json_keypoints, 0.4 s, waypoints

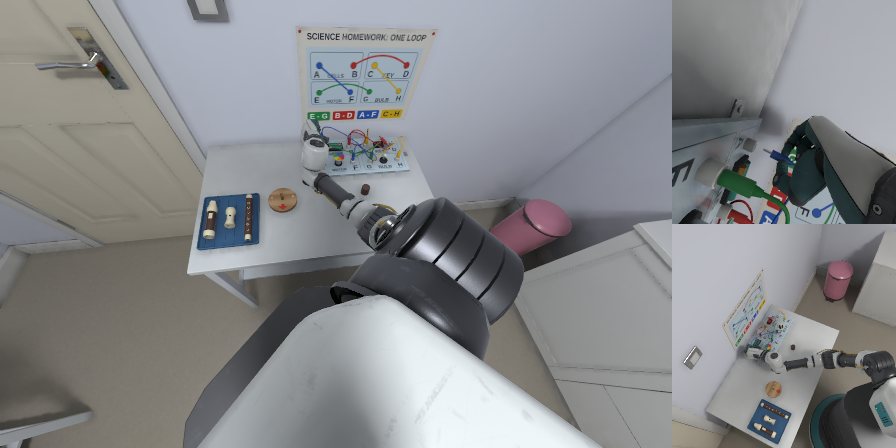R 525 -609 75, 4 -92 -39, 100 4 0, 0, tips 18 34 106, 19 54 109, 7 45 63, -10 43 56, -22 42 51. Base. Head -52 57. Camera 77 -60 639, 26 -43 -87, -78 -62 7
{"arm": {"points": [520.0, -498.4, 121.7, 514.4, -609.2, 74.8, 534.7, -608.4, 74.8], "thumb": [18.3, 34.1, 106.5], "index": [18.7, 54.2, 108.6], "middle": [6.7, 44.6, 62.6], "ring": [-9.8, 42.7, 55.7], "little": [-22.1, 42.2, 51.1]}, "base": [0.0, 0.0, 0.000], "head": [-0.906, 0.991]}

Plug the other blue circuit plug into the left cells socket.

{"arm": {"points": [520.1, -500.0, 120.5, 514.5, -610.7, 73.5, 534.5, -609.9, 73.5], "thumb": [19.6, 47.0, 99.5], "index": [21.7, 41.2, 99.8], "middle": [6.7, 44.1, 62.9], "ring": [-10.7, 42.3, 55.8], "little": [-21.6, 41.7, 51.3]}, "base": [0.1, 0.0, 0.000], "head": [-0.903, 0.991]}
